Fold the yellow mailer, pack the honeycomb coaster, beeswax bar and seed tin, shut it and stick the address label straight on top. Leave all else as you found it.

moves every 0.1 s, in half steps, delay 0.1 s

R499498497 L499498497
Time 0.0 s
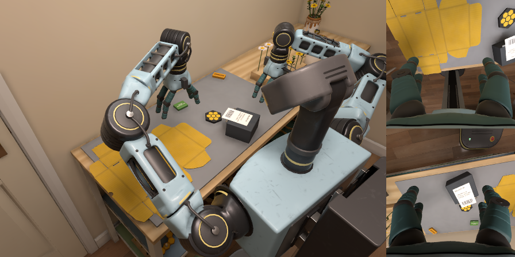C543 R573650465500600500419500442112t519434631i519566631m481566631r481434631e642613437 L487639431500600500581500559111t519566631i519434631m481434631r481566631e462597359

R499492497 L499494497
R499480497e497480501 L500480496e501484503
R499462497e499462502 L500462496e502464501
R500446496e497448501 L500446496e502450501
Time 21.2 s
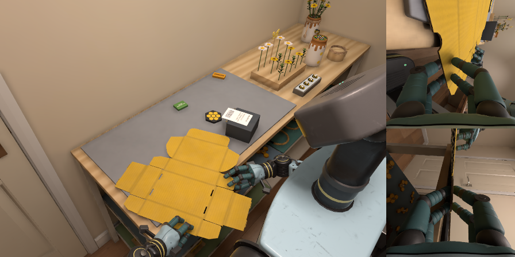C543 R532706402404508472495401490000t519497630i519509631m481507630r481494630e638673371 L492705357551552568528415544001t519507630i519490631m481490631r481507631e457644251

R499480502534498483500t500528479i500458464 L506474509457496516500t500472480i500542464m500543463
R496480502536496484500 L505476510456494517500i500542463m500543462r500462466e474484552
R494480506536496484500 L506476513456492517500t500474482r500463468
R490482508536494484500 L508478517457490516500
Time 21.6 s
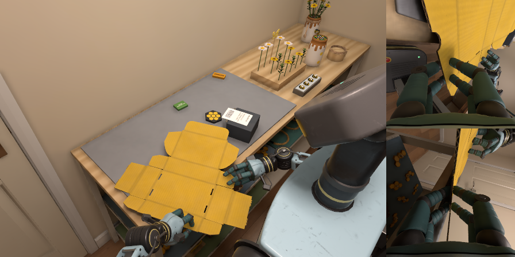C543 R532703402406523473485406469000t519497630i519509631m481506630r481494631e643668376 L493701358545572554534431564000t519504629i519491631m481491631r481504629e452639258

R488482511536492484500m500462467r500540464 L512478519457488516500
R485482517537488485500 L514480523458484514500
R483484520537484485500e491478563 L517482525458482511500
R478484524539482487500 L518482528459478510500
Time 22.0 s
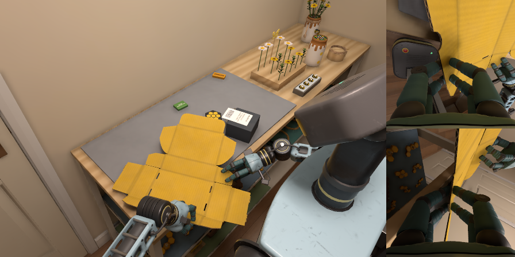C543 R530700405411538475479417449000t519497630i519509631m481505630r481493631e645662385 L494697361534587536534453581000t519504629i519491631m481491631r481503629e449639271

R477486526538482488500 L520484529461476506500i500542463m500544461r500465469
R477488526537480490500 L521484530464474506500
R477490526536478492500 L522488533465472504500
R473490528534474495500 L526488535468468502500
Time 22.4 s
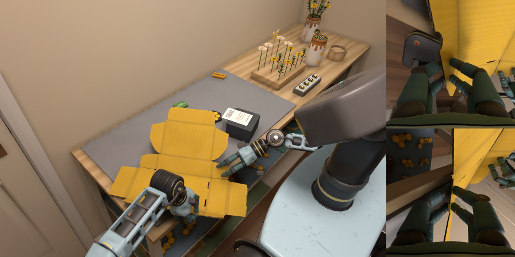C543 R526698410417550476480432430000t519497630i519509631m481505630r481493631e642659396 L497695366526595518524475594000t518504629i519491631m481491631r481503629e449639287

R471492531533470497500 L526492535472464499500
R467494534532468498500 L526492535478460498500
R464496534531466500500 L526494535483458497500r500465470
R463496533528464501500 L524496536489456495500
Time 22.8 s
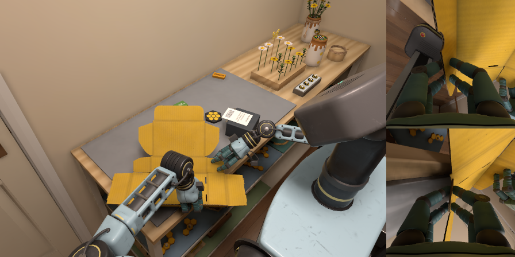C543 R521697416423557473491448415000t519496630i519508631m481505630r481493631e635660403 L501694372522597506505493600000t518504629i519492630m481491631r481503629e452638301

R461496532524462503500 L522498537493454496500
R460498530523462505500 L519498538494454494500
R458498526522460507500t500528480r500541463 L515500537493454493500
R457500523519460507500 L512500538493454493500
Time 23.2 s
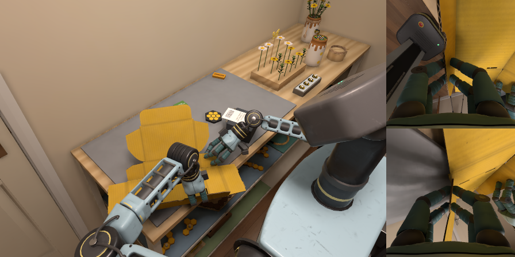C543 R514697423428561466511461408000t519496630i519508631m481505630r481493631e623663409 L504693378522597506478499598000t518504629i519492630m481491631r481503629e455639308

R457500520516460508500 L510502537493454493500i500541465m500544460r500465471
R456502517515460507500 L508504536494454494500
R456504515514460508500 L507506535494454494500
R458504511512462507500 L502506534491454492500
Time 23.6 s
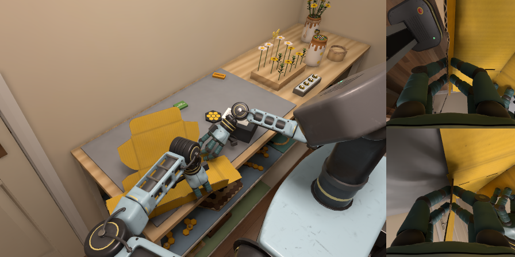C543 R507697428435562456534472410000t519497630i519508631m481505630r481493631e609664414 L506694385523597507453505588000t518505630i519493630m481492631r481504629e458640313

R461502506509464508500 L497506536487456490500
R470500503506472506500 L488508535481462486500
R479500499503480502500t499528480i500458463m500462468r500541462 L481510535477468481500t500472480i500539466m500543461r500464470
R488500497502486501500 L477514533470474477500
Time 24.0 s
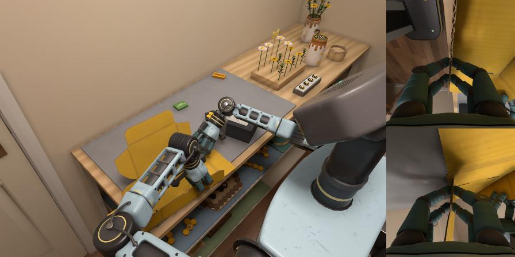C543 R500698430443562447553479418000t519497630i519508631m481505630r481493631e595663416 L505695391526596505433514573000t518506630i519494630m481492631r481504630e461641318

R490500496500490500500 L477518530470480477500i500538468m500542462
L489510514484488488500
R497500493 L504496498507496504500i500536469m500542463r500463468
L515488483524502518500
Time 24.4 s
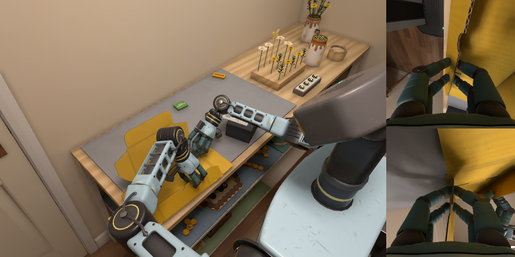C543 R498698431445562444558480421000t518497630i519508631m481506630r481494630e591661417 L502697396538592493428534561000t518507630i519495629m481493630r481505630e467642324

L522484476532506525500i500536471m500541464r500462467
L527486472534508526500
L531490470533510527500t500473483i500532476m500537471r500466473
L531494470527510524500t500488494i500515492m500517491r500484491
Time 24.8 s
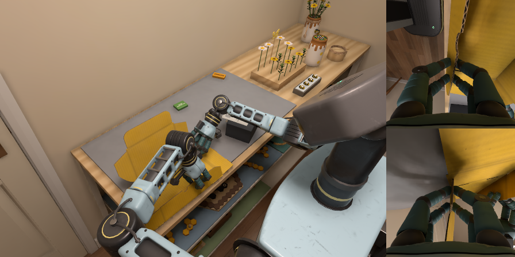C543 R498698431446562444558480421000t518497630i519509631m481506630r481494630e590661417 L505695393525597508427513567000t518507630i519495629m481494630r481506630e461641318

L526498474523512519500t500501500i500500499m500499500r500501500
L519500481514508511500t500503500i500498499m500497500r500503500
Rt500527481m500462467 Lt500505500i500497499m500496500r500504500
Lt500513500i500488500m500488500r500514500
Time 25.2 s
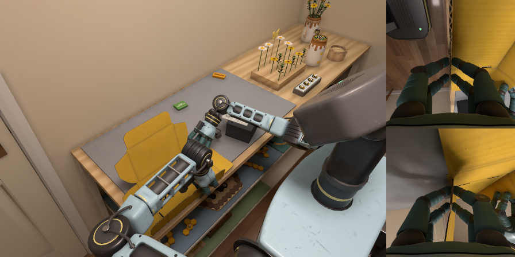C543 R498698430446562443558479422000t518497630i519508631m481506630r481494630e590661417 L509695389513597521431493572001t518509631i519492630m481491631r481508631e458640314

Li500485501m500486500
Li500487501m500490500r500509500
Li500496501m500495500
Lm500499500
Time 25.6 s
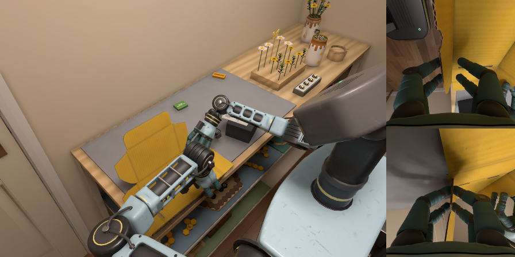C543 R498698430446562443559479422000t519497630i519508631m481506630r481494630e590661417 L509695389513597522431493572026t518521631i519479630m481478631r481520631e458641314

Lm500501500
L500498496
hold
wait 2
L498470496i500499500m500499500r500501500
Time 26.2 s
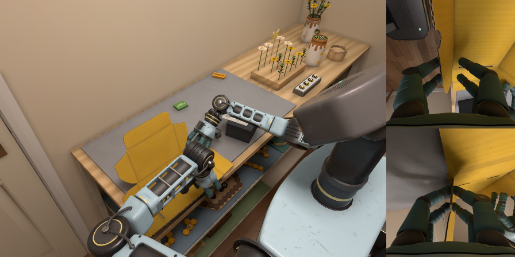C543 R498698430446562443559479422000t519497630i519508631m481506630r481494630e590661417 L509695389513597522431493572026t518521631i519479631m481477631r481521631e458641314

L493444493
L470440484501500494500r500501500
L445454471504498486500m500502500r500501500e463480442
L414474456507498478500
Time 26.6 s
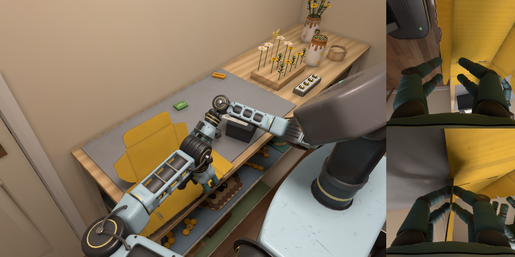C543 R498698430446562443559479422000t519497630i519508631m481506630r481494630e590661417 L507687387514596522431494572028t518521631i519477631m481477631r481521631e457638313

L396486447509496475500m500501500
L385496443508496472500
L383500442508496472500
L383500442508496472500
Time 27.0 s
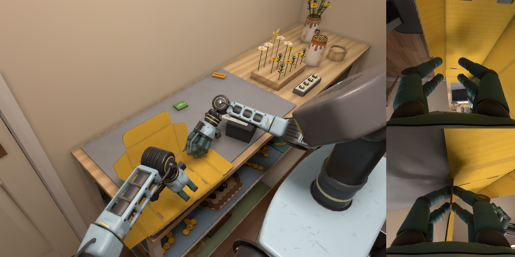C543 R498698430446562443559479422000t519497630i519508631m481506630r481494630e590662417 L488684378529592527429501571028t518521631i519477631m481478631r481522631e449637293

L383500442510496473500
L383498442510496473500
L383500442508496472500
L386504448508496472500
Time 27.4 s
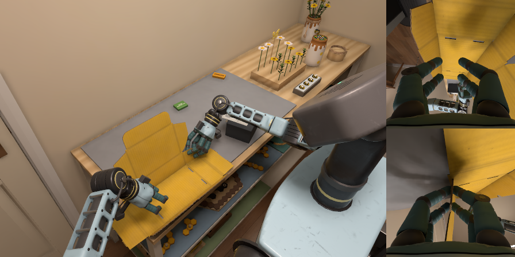C543 R498698430446562443559479422000t519497630i519508631m481506630r481494630e590662417 L468684368543584533428510569028t518521631i519477631m481478631r481522631e448637275

L389510462509496470500
L397522488509496470500
L404536514509496470500
Rt500526482i500457462r500541461 L420548535510496473500
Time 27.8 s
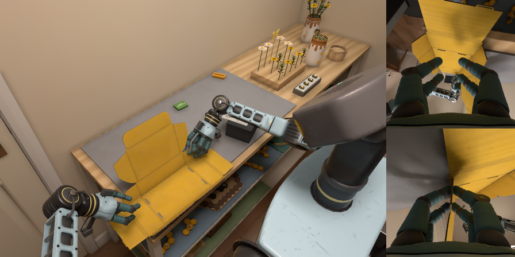C543 R498698430446562443558479422000t519497630i519508631m481506630r481494630e590662417 L448686363557572539429520568028t518521631i519477631m481478631r481522631e449639271

L433552548509496475500
L450546547508496479500
L474528531
L493512515500498496500
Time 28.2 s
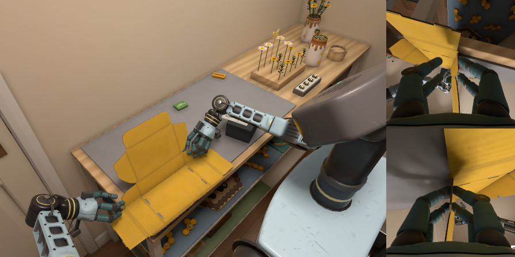C543 R498698430446563443558479422000t519496630i519508631m481506630r481494630e590662417 L436694371567559544432527568028t518521631i519477631m481478631r481522631e451644291

hold
L506500499499500502500
L504498498
hold
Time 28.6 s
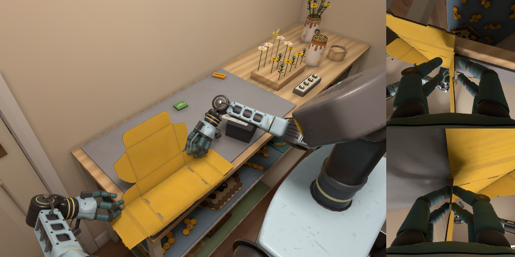C543 R498698430446562443558479422000t519496630i519508631m481506630r481494630e590662417 L435695372568559544432528568028t518521631i519477631m481478631r481522631e452644296

hold
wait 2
L504498500
hold
hold
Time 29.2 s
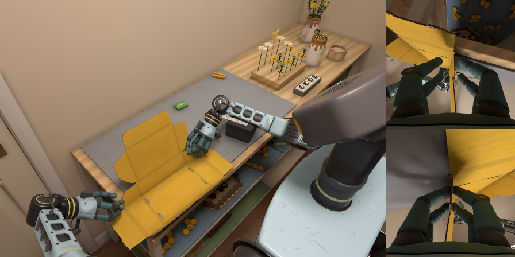C543 R498698430446562443559479422000t519496630i519508631m481506630r481494630e590662417 L435695372568559544432528568028t518521631i519477631m481478631r481522631e452644296

L504498498
hold
hold
L513502510498502499500
L523506524498504499500
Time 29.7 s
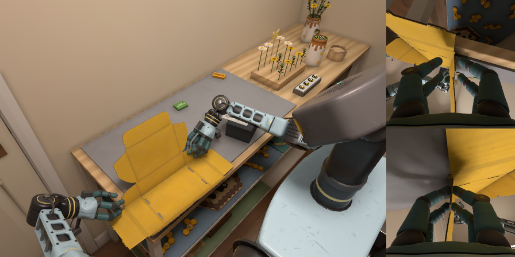C543 R498698430446562443559479422000t519496630i519508631m481506630r481494630e590662417 L436695372568559544432528568028t518521631i519477631m481478631r481522631e452644295

L529510532497506498500
L532510536t500496500i500505500m500505500r500495500
L532510536498504499500
L531510533r500495500
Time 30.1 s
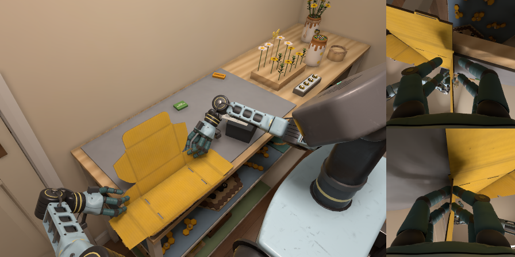C543 R498698430446562443559479422000t519496630i519508631m481506630r481494630e590662417 L440697377569559541434529569026t518521631i519478631m481479631r481521631e454644302

R501498498 L522506521t500496500i500505500m500505500r500495500
Lm500505500r500495500
Lt500496500i500504500r500495500
Lt500496500i500505500m500505500r500495500
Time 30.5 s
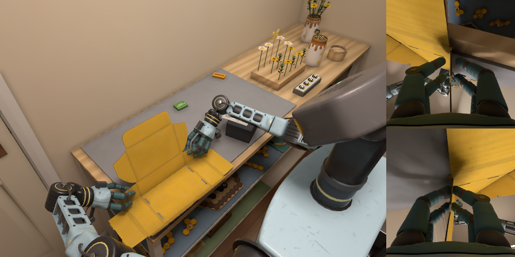C543 R498698430446562443559479422000t519496630i519508631m481506630r481494630e590662417 L443699382570559540435530570015t518516631i519484631m481485631r481515631e456645306

Rt499526483i500457461m500462468r500541460 Lt500496500m500505500r500495500
Lt500496500i500505500r500495500
Lt500496500i500505500m500505500r500495500
R501500498502498501500 L504498498502500501500t500496500i500505500m500505500r500495500
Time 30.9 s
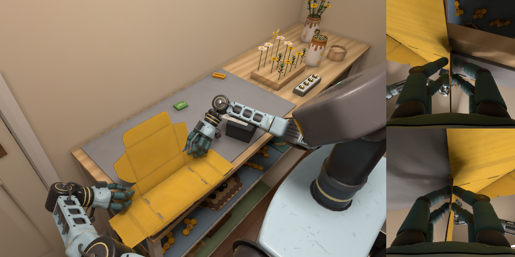C543 R498698430446562443559479422000t518496631i519508631m481506630r481494630e590662417 L443699382570559540435530570006t518511631i519489631m481490631r481509631e456645306

R501500498507492507500 L508498491509498508500t500496500i500505500m500502500r500499500
R501498498512484515500 L512498484520498517500t501500500i500501499r500498499
R502498497518482521500 L516496477528496527500t500489494i500518490m500519490r500480489
R503498495521482523500 L519496477531494529500t500479486i500533476m500533476r500464474
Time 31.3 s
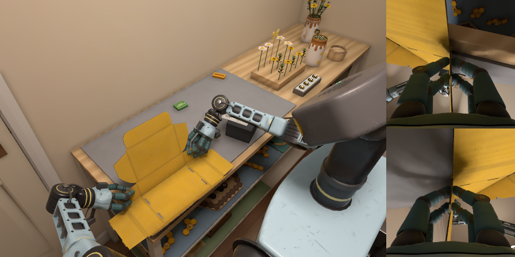C543 R498698430447562443563483424000t518496631i519508631m481506630r481494630e590661417 L444699381567560544433523571000t518508631i519492632m481492631r481509632e454646299

R508500495525488525500 L518496478533496530500t500472480i500541464m500541464r500456461
R510500495527490529500 L516496482533498530500m500539465
R513502494529492530500 L514496485532502532500t500474482m500539466
R513502494530492531500 L513498487531504533500
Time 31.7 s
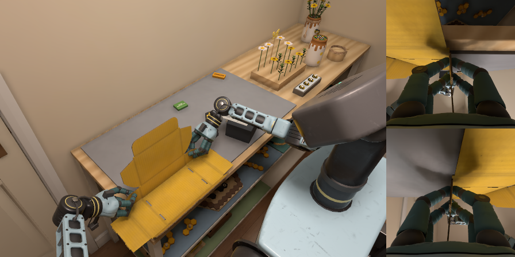C543 R498698429443562446570504429000t518496631i519508630m481506630r481494630e594663416 L446698378555561557429497571000t519506629i519493630m481495630r481507631e452649280

R511502493531490529500 L509500489531510533500
R510502495534488528500 L508500491528514534500
R509502496535486527500 L507500493527516533500
R509504496534486526500e527512484 L506500494526516535500
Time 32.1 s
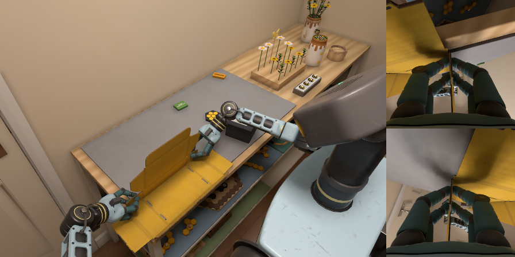C543 R499698428435560454572529437000t518496631i519508630m481506630r481494630e601665414 L448698376546560566436471571000t519506629i519493630m481495630r481507631e453649271

R508504495534488526500 L507502493526514535500
R509504494536488525500 L507502493526512537500
R509506494536490525500 L507502493526510537500
R509506494536490525500 L507504493526510537500
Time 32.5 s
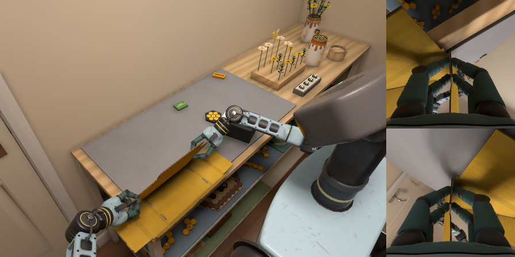C543 R500698427429558460570552451000t518496631i519508630m481506630r481494630e606667411 L449699375539558571451448570000t519506629i519493630m481495630r481507631e454650266

R509506494536492525500 L508504491526510537500
R508506495534494521500 L507504493522508533500
R506504499514498508500 L502500497509502512500
R501500506492504495500 L497498501494496491500
